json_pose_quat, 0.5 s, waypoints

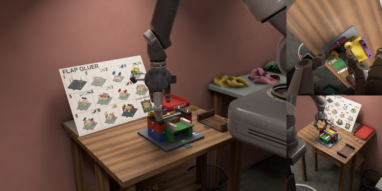R 535 36 124, 0 0 -100, 70 -72 0, 29, tips 0 -27 176, 30 125 157, 0 25 178, -30 124 158. Base. Camera -238 735 547, 74 -60 -32, -64 -77 -4
{"arm": {"position": [0.535, 0.036, 0.124], "rotation": [0.001, 0.926, 0.377, 0.001], "gripper": 0.029, "thumb": [0.000, -0.027, 0.176], "index": [0.030, 0.125, 0.157], "middle": [0.000, 0.025, 0.178], "ring": [-0.030, 0.124, 0.158]}, "base": [0.000, 0.000, 0.000]}

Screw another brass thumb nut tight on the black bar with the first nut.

{"arm": {"position": [0.536, 0.036, 0.124], "rotation": [0.000, 0.581, 0.814, 0.001], "gripper": 0.030, "index": [0.030, 0.124, 0.157], "ring": [-0.030, 0.126, 0.156]}, "base": [0.000, 0.000, 0.001]}
